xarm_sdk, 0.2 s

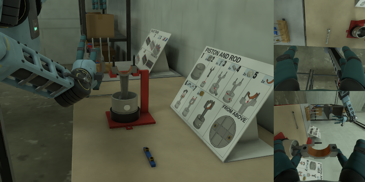R 286 -132 241, 30 95 0, 1 0 100, 112, tips 19 -92 115, 19 92 115, -19 51 132, -19 -52 132. L 377 343 423, 0 0 -100, 0 -100 0, 112, tips 19 66 131, 19 -66 131, -19 -66 131, -19 66 131. Base. Camera 223 -886 416, 25 91 -33, 96 -27 0
right.set_servo_cartesian([285.9, -132.4, 241.3, 89.9, -0.5, 162.3])
right.set_gripper_position(850)
right.move_thumb(18.7, -92.0, 115.1)
right.move_index(18.6, 92.2, 115.1)
right.move_middle(-18.6, 51.1, 132.5)
right.move_ring(-18.6, -51.6, 132.4)
left.set_servo_cartesian([376.9, 342.7, 422.5, -179.8, 0.1, 0.1])
left.set_gripper_position(850)
left.move_thumb(18.6, 66.1, 131.1)
left.move_index(18.6, -66.1, 131.1)
left.move_middle(-18.6, -66.1, 131.1)
left.move_ring(-18.6, 66.1, 131.0)
base.move(0.0, 0.0, 0.0)

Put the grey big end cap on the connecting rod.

right.set_servo_cartesian([286.0, -131.5, 241.7, 89.9, -0.4, 162.3])
right.move_thumb(18.6, -91.4, 115.3)
right.move_index(18.6, 92.1, 115.2)
right.move_middle(-18.6, 30.2, 133.1)
right.move_ring(-18.6, -29.8, 133.1)
left.set_servo_cartesian([377.0, 343.6, 422.2, -179.9, 0.1, 0.1])
base.move(-3.2, -37.1, -1.4)
